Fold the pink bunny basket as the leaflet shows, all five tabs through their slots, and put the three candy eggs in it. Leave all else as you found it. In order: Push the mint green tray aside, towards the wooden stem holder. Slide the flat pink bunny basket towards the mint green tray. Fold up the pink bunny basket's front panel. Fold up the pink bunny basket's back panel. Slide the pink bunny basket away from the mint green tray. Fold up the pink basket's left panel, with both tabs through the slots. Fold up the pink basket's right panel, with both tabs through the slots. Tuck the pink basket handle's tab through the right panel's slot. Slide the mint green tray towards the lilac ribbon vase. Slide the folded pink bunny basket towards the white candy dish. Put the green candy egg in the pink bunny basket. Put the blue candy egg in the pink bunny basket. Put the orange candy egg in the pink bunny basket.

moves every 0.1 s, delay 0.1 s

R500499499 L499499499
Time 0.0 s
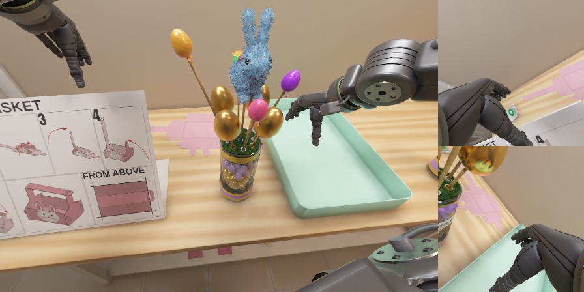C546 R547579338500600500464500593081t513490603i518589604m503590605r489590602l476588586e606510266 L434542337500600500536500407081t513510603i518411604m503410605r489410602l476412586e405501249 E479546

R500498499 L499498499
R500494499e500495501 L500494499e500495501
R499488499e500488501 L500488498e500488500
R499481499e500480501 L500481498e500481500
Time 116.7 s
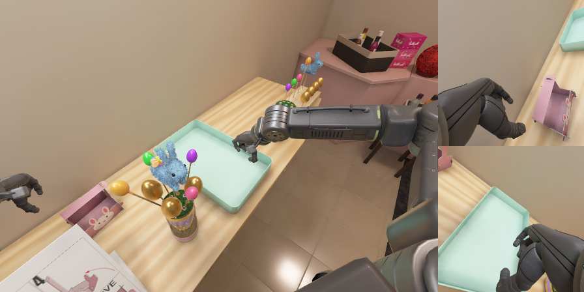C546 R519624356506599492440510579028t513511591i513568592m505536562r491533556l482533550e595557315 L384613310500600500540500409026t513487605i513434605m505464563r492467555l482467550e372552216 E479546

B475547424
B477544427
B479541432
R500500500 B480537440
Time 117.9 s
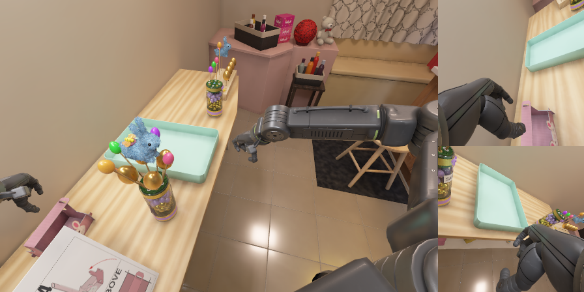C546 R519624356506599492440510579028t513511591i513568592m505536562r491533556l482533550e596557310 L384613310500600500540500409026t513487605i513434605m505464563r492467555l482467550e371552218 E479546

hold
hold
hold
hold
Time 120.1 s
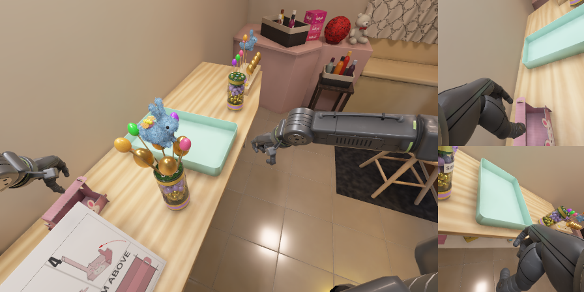C546 R539624351505599491453510588028t513511591i513568592m505536562r491533556l482533550e608556293 L399613327500600500525500403026t513487605i513434605m505464563r492467555l482467550e370552238 E488546

E650508
E657508
E655508
E643507
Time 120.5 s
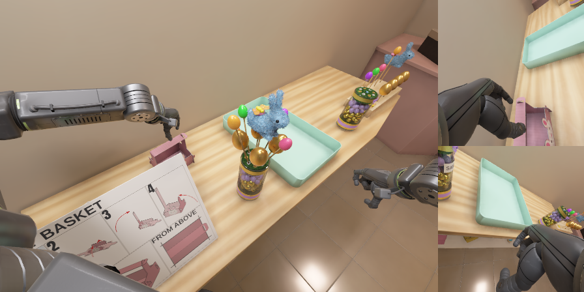C548 R601623306499599490512510599028t513511591i513568592m505536562r491533556l482533550e625556219 L472612366500600500465500406026t513487605i513434605m505464563r492467555l482467550e399551310 E523548

E623507
E596505
E562503
hold
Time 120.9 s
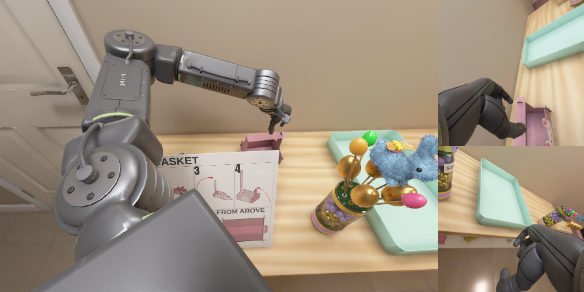C550 R626622239493599492563510577028t513511591i513568592m505536562r491533556l482533550e600555153 L550612359500600500420500440026t513487605i513434605m505464563r492467555l482467550e457551351 E556550

hold
hold
hold
hold
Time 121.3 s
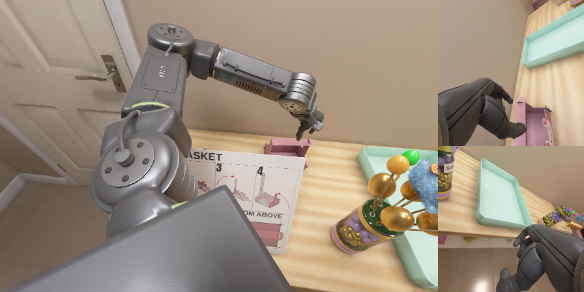C550 R626622224493599493571510569028t513511591i513568592m505536562r491533556l482533550e590555142 L564612352500600500414500449026t513487605i513434605m505464563r492467555l482467550e471551355 E562550

hold
L496500500
L478504503500502500500
L457508506500505500500
L440508508500507500500
L433507509500508500500
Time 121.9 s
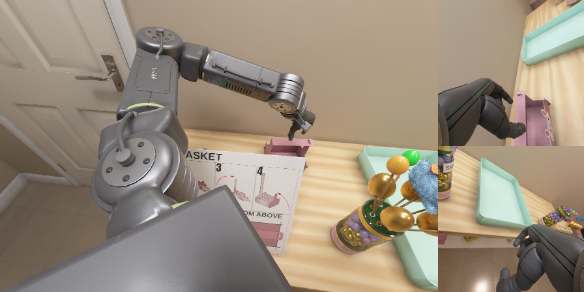C550 R626622224492599493571510569028t513511591i513568592m505536562r491533556l482533550e590555142 L556613354500600500413500452026t513487605i513434605m505464563r492467555l482467550e464552354 E562550

L432507509500508500500
L434510509500508500500
L435516509500508500500
L436521508500507500500e446511463
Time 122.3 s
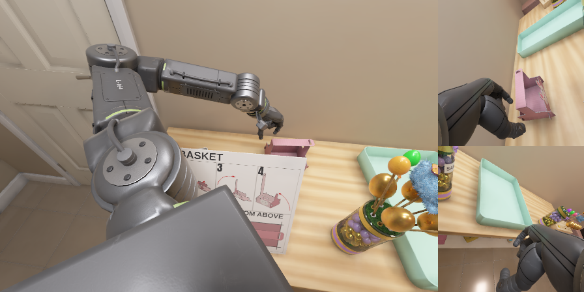C550 R627622224493599493571510569028t513511591i513568592m505536562r491533556l482533550e591555142 L534616357500600500408500460026t513487605i513434605m505464563r492467555l482467550e442557346 E562550

L437525508500507500500e451509462
L437526508500507500500e458504463
L437526508500507501500e465501465
L437526509500507501500e468497466
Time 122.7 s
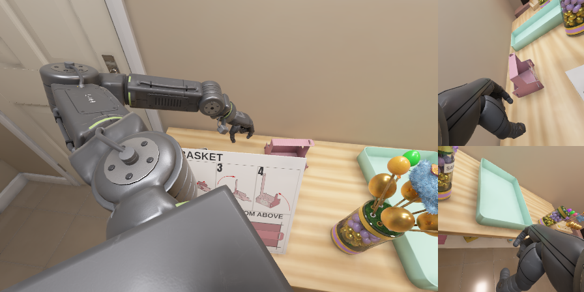C550 R627622224493599493571510569028t513511591i513568592m505536562r491533556l482533550e591555142 L513625360501600500405501468026t513487605i513434605m505464563r492467555l482467550e424560334 E562550

L437526509500508501500e474498469
L437526509500508500500e477503469
L437526509501508500500e480510469
L440525508501507500500e483516470
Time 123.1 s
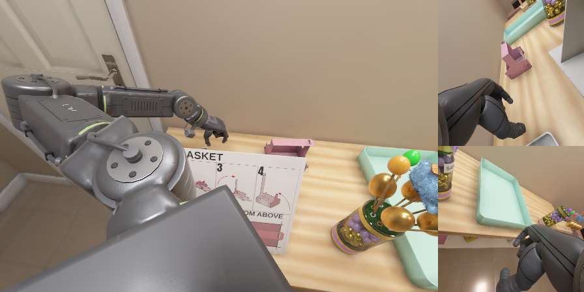C550 R627622225493599493571510569028t513511591i513568592m505536562r491533556l482533550e591555142 L493634363500600499403500476026t513487605i513434605m505464563r492467555l482467550e415560322 E562550

L457518505e489513479
L477509502500503500500e495507490
L492503500e499501498
hold
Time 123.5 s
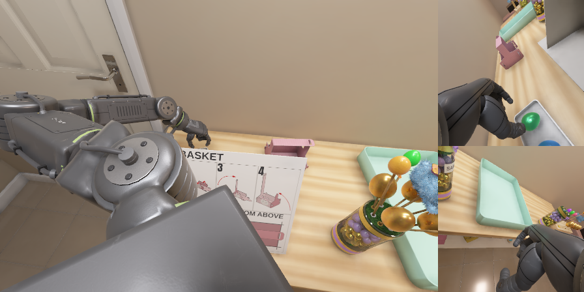C550 R627622225493599493571510569028t513511591i513568592m505536562r491533556l482533550e591555143 L480639365501600500402501481026t513487605i513434605m505464563r492467555l482467550e410564314 E562550

hold
hold
L498512499501500501500
L497524499
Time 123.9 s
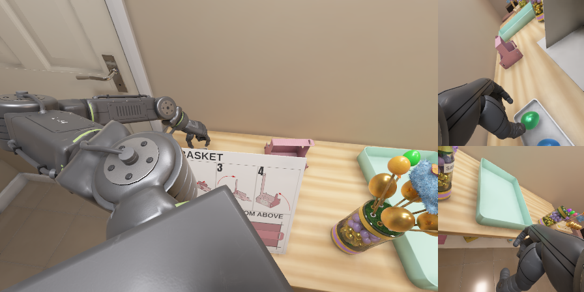C550 R627622225493599493571510569028t513511591i513568592m505536562r491533556l482533550e591555142 L479639365500600500402500481026t513487605i513434605m505464563r492467555l482467550e410564315 E562550

L498530500
L498528500
L499525500
L499522499
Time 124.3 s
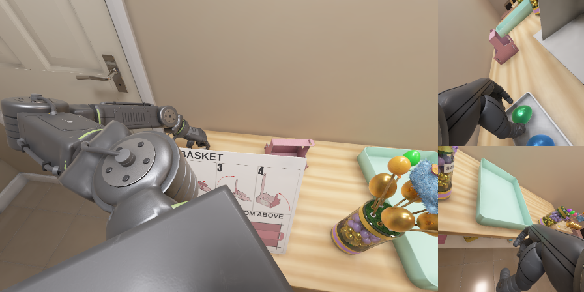C550 R627622225493599493571510569028t513511591i513568592m505536562r491533556l482533550e591555142 L479650365500600500402500481026t513487605i513434605m505464563r492467555l482467550e412567317 E562550

L499516499
hold
hold
Lt500496500i500503500
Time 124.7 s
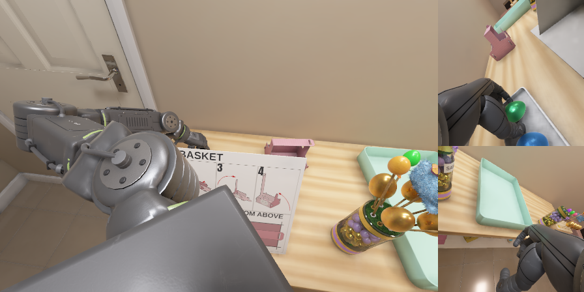C550 R627622225493599493571510569028t513511591i513568592m505536562r491533556l482533550e591555142 L479654365500600500402500481026t513487605i513434605m505464563r492467555l482467550e413569318 E562550

Lt500494500i500508500
Li500510500
Lt500495500i500505500
Lt500499500i500501500
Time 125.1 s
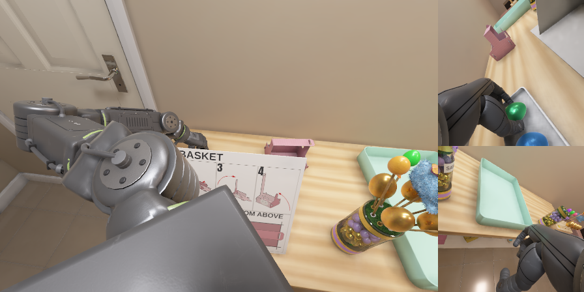C550 R627622225493599493571510569028t513511591i513568592m505536562r491533556l482533550e591555142 L479654365500600500402500481018t513483605i513441606m505464563r492467555l482467550e413569318 E562550

Lt500495499i500505499m500500499l500500499
Lt500492498i501508498m500500497r500500498l501500498
hold
Lt500492498i501509498m500500497r500500497l501500498
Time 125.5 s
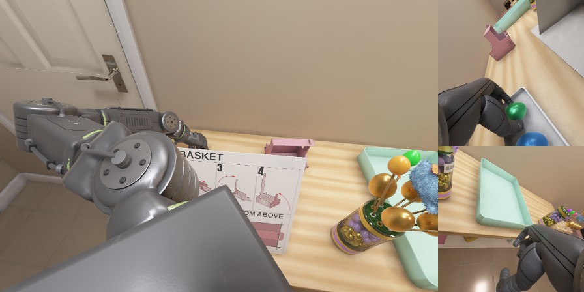C550 R627622225493599493571510569028t513511591i513568592m505536562r491533556l482533550e591555142 L479654365500600500402500481016t513481604i513442605m505464560r492467554l482467549e413569318 E562550

Lm500500497l500500498
Lt501492499r500500498l500500498
Lm500500497r500500498l500500498
hold
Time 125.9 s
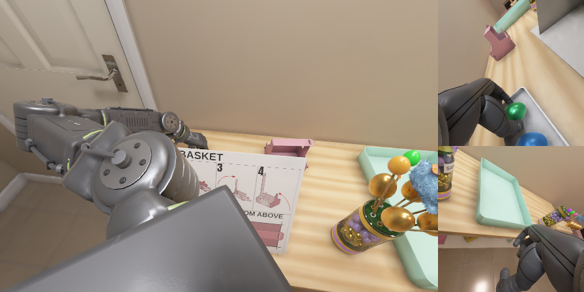C550 R627622225493599493571510569028t513511591i513568592m505536562r491533556l482533550e591555142 L479654365500600500402500481016t513481604i513442605m505463557r492467551l482467546e413569318 E562550

L500492499
L501480499i501508498m500499498r500499498l500499499
L504467500e494486495
L510456501500501499500e494485495
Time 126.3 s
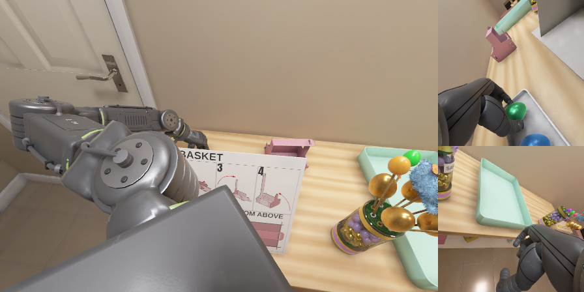C550 R627622225493599493571510569028t513511591i513568592m505536562r491533556l482533550e591555142 L479649365500600500402500481017t513482605i513442605m505463554r492466549l482467545e412567317 E562550

L523456503500503497500
L541466507500504495500i501507499r499499499l500499499
L556478510499506493500
L564484511499506492500
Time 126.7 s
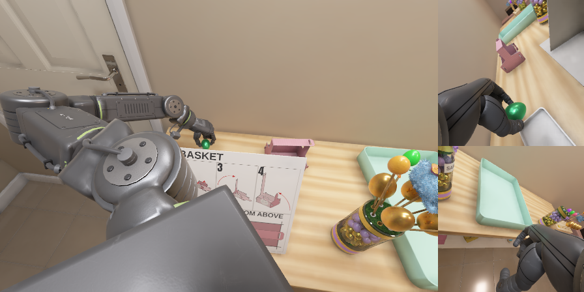C550 R627622225493599493571510569028t513511591i513568592m505536562r491533556l482533550e591555143 L491637367504600500401504485017t513481605i513442605m505462554r491465548l482466544e415564322 E562550

L566487511499506492500
L567486511500506492500
L567486511500506492500e545488543
L567486512500507492500e550482542
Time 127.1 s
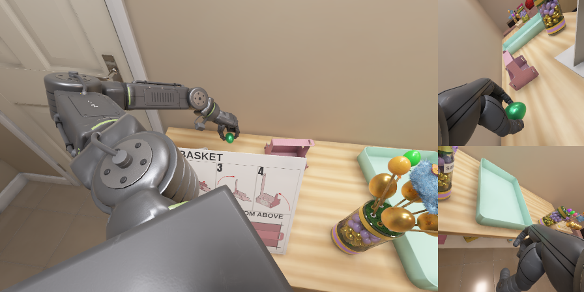C550 R627622225493599493571510569028t513511591i513568592m505536562r491533556l482533550e591555142 L510633371512599498401512491017t513481605i513442606m505462554r491465548l482465544e423564332 E562550

L567488510500506493500e554481540
L568491507500504494500
L569494503
L570497500501501497500e561493524
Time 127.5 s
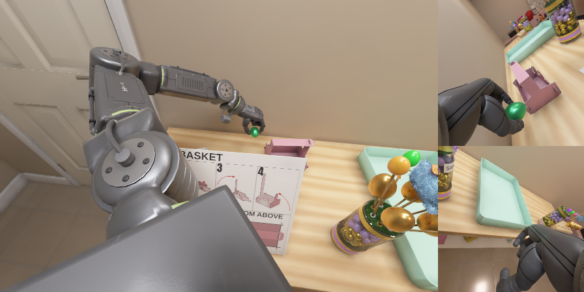C550 R627622224493599493571510569028t513511591i513568592m505536562r491533556l482533550e591555142 L536630374519598497402519498017t513481605i513442606m505462554r491465548l482465544e446557348 E562550

L570498498e563497520
L570499497
L558499497
L537499497
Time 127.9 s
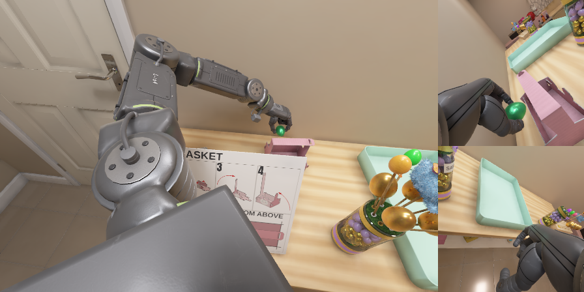C550 R626622224493599493571510569028t513511591i513568592m505536562r491533556l482533550e590555142 L556629374520598497402520499017t513481605i513442606m505462554r491465548l482465544e461556353 E562550

hold
hold
hold
hold
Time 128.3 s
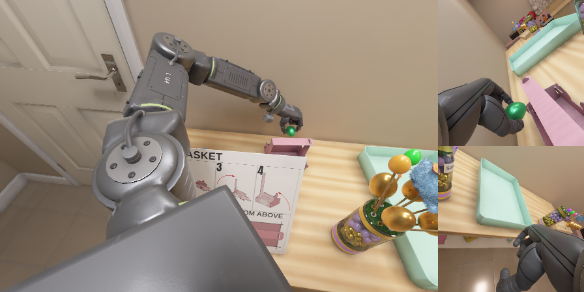C550 R626622224493599493571510569028t513511591i513568592m505536562r491533556l482533550e590555142 L563629374520598497402520498017t513481605i513442606m505462554r491465548l482465544e469556354 E562550

hold
hold
hold
L499500499
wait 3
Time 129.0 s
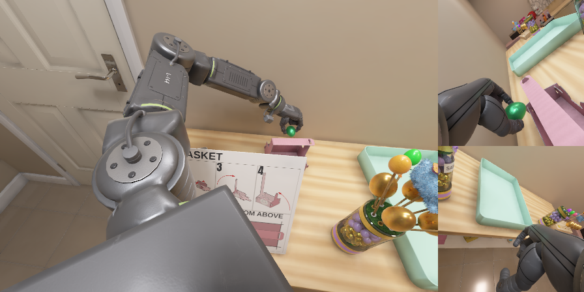C550 R626622224493599493571510569028t513511591i513568592m505536562r491533556l482533550e590555142 L563629374521598497402521498017t513481605i513442606m505462554r491465548l482465544e469556354 E562550

L506508496497500500500
L511516492494500500500
L510524488490500500500
L505527486487499499500
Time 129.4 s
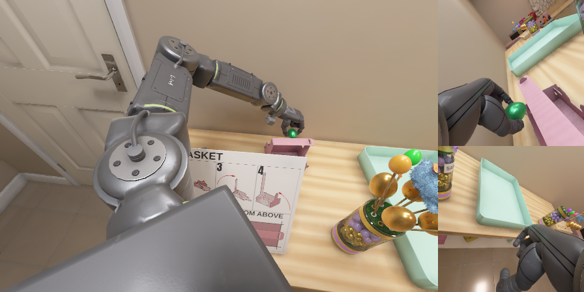C550 R626622224493599493571510569028t513511591i513568592m505536562r491533556l482533550e590555142 L565632372520598493402520498017t513481605i513442606m505462554r491465548l482465544e472557355 E562550

L501529487485499499500e508531496
L499529488485500499500e506533494
L498528491489500500500e507531494
L498526494493500500500e506527494
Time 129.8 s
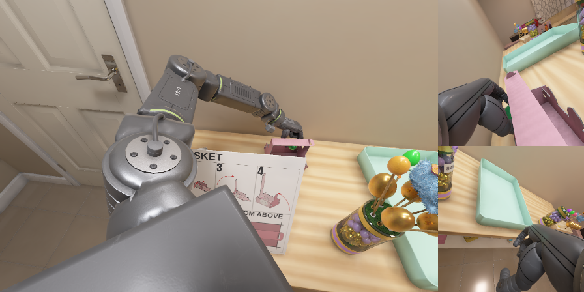C550 R626622224493599493571510569028t513511591i513568592m505536562r491533556l482533550e590555142 L566644367521595476402520494017t513481605i513442606m505462554r491465548l482465544e475570353 E562550

L499523496e506524494
L499521497498500500500t500494499i501506499e505521494
L499514497t500498500i500502500
Lt500501500i500499500
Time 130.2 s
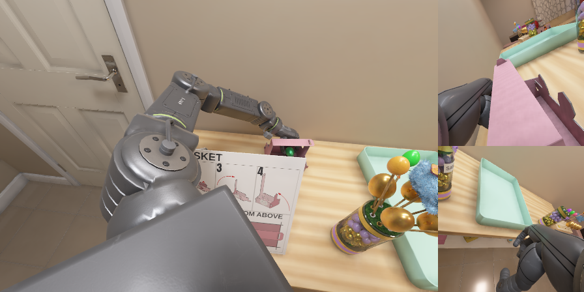C550 R626622224493599493571510569028t513511591i513568592m505536562r491533556l482533550e590555142 L566651366521594473402519493017t513481605i513441606m505462554r491465548l482465544e476575352 E562550

Lt500501500i500499500
Lt500502500i500498500
Lt500502500i500498500
Lt500504500i500496500
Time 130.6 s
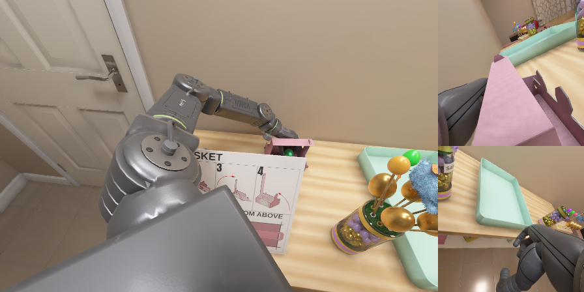C550 R626622224493599493571510569028t513511591i513568592m505536562r491533556l482533550e590555142 L566652366521594473402519493020t513483605i513439606m505462554r491465548l482465544e477577351 E562550

Lt500502500m500501504r500500503l500501502
Lm500501506l500501503
Lm500501506
Lm500500504r500500502l500500502
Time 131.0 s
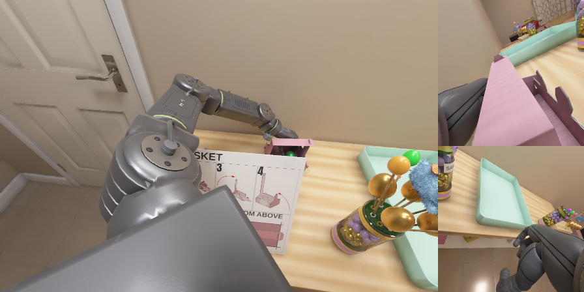C550 R626622224493599493571510569028t513511591i513568592m505536562r491533556l482533550e590555142 L566651366521594473402519493023t513486605i513436606m505464559r491465551l482466546e477577351 E562550

hold
Lm500500502r500500502l500500501
Ll501500501
Lr500500502l501500501
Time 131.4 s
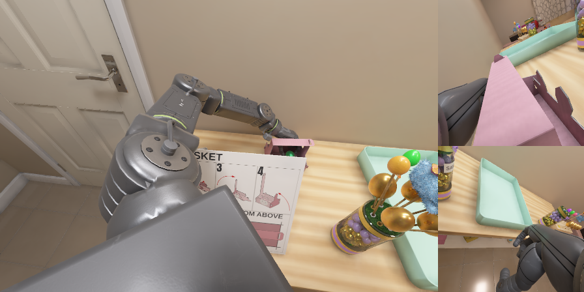C550 R626622224493599493571510569028t513511591i513568592m505536562r491533556l482533550e590555142 L566651366521594473402519493023t513486605i513436606m505464562r491465554l482466549e477577351 E562550

hold
Ll500500501
L499492500r500500501
L499478502502500500500
L500465505506500500500r500501501
L500459508512500500500
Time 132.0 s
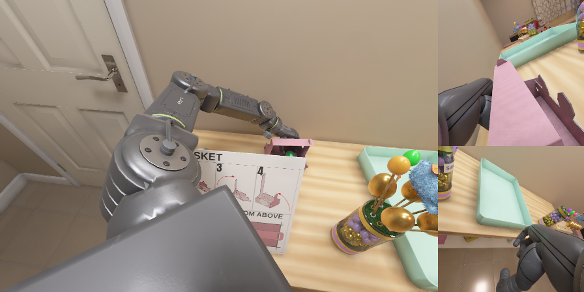C550 R626622224493599493571510569028t513511591i513568592m505536562r491533556l482533550e590555142 L566648366521594474402519493023t513486605i513436606m505464562r491465555l482466549e476575352 E562550

L498457512516500500500
L493456515518500500500
L480462515515500500500
L462474511
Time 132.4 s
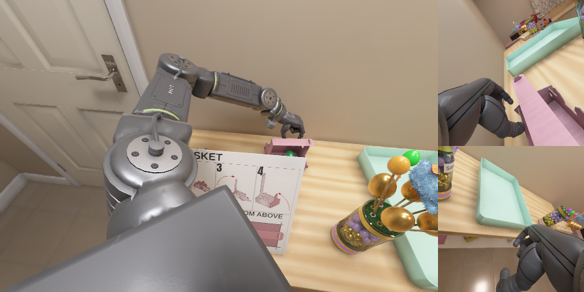C550 R626622224493599493571510569028t513511591i513568592m505536562r491533556l482533550e590555142 L565634371520598491402520497023t513486605i513435606m505464562r491466555l482466549e471566354 E562550

L446486506504500500500
L437495502
L434498501t500501500i500499500
L433499500500500500500
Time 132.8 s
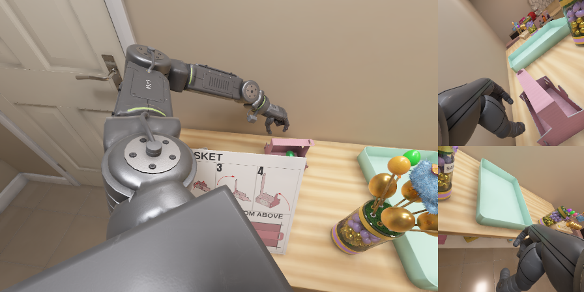C550 R626622224493599493571510569028t513511591i513568592m505536562r491533556l482533550e591555142 L548629374520598497402520498023t513486605i513435606m505464562r491466555l482466549e456560352 E562550

L433501497500499501500
L434504493500498503500
L435507490500497505500
L435509488500496506500
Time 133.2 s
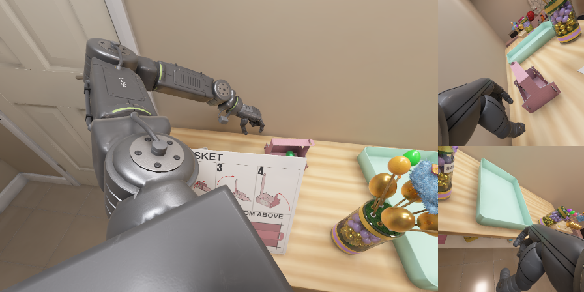C550 R627622224493599493571510569028t513511591i513568592m505536562r491533556l482533550e591555142 L526630373519598498402519496025t513486605i513435606m505464562r491466555l482466549e440555345 E562550

L435509487500495506500
L435509486500495506500
L435509486500495506500
L435509487500496507500
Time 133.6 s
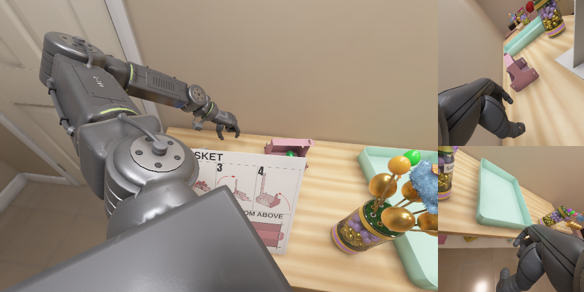C550 R627622224493599493571510569028t513511591i513568592m505536562r491533556l482533550e591555142 L504633369512599499401512491025t513486605i513435606m505464562r491466555l482466549e428549337 E562550

L435509487500496507500
L435509487500496507500
L435509487500495506500
L435509487500495506500
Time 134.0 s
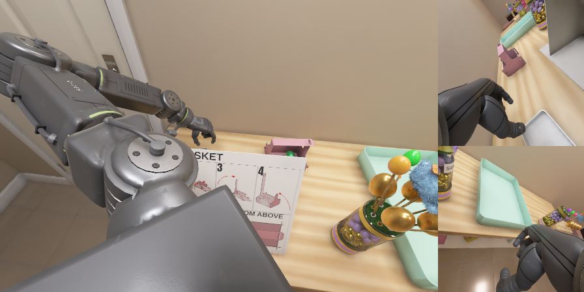C550 R627622225493599493571510569028t513511591i513568592m505536562r491533556l482533550e591555142 L480637365504600500401504485025t513486605i513435606m505464562r491466555l482466549e416545324 E562550

L447507489500496505500
L467505492
L485502496
hold
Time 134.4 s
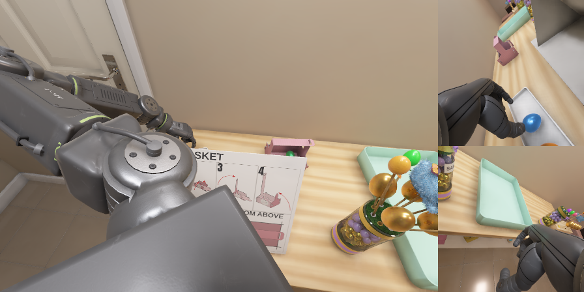C550 R627622225493599493571510569028t513511591i513568592m505536562r491533556l482533550e591555143 L466639362500600500402500481025t513486605i513435606m505464562r491466555l482466549e411545317 E562550

hold
hold
L499512500
L499524501e505515511
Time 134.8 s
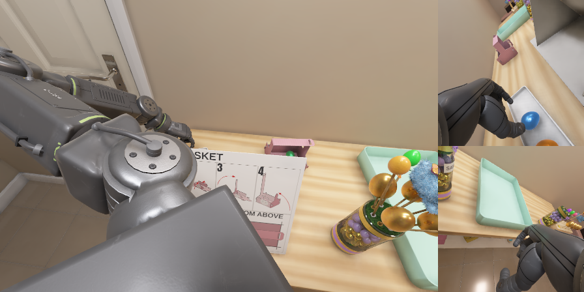C550 R627622225493599493571510569028t513511591i513568592m505536562r491533556l482533550e591555142 L466639362500600500402500481025t513486605i513435606m505464562r491466555l482466549e411545316 E562550

L499531501e506520513
L499529500e505519510
L499526500e502521505
L499523499
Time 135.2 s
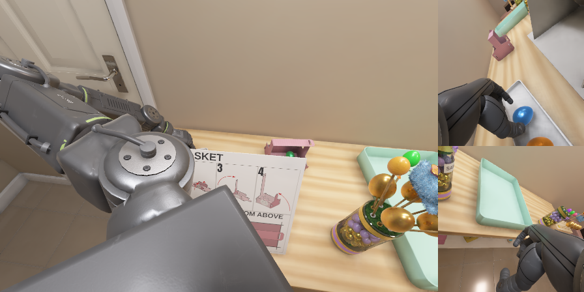C550 R627623225493599493571510569028t513511591i513568592m505536562r491533556l482533550e591555142 L466649362500600500402500481025t513486605i513435606m505464562r491466555l482466549e413550319 E562550

L500515499e500517499
L500508499
hold
Lt500497500i500504500l501501501
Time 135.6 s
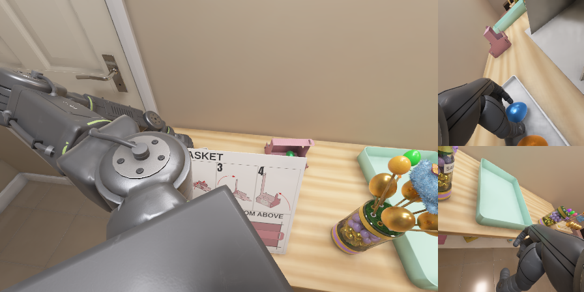C550 R627622225493599493571510569028t513511591i513568592m505536562r491533556l482533550e591555142 L466654362500600500402500481025t513486605i513435606m505464562r491466555l482466549e413556320 E562550

Lt500494500i500506500
Li500507500
Lt500495500i500507500
Lt500499500i500504500
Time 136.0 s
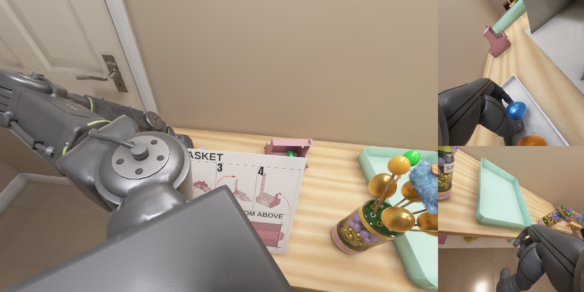C550 R627622225493599493571510569028t513511591i513568592m505536562r491533556l482533550e591555142 L466654362500600500402500481017t513482605i513441606m505464562r491466556l482467550e413557320 E562550

Lt500495499i500506498m500500499r500500499l500500499
Lt501492498i501509497m500500497r500500497l500500498
Lt501491498i501508498
Lt500490498i501509498m500500497l501500498
Lm500500497r500500498l501500498
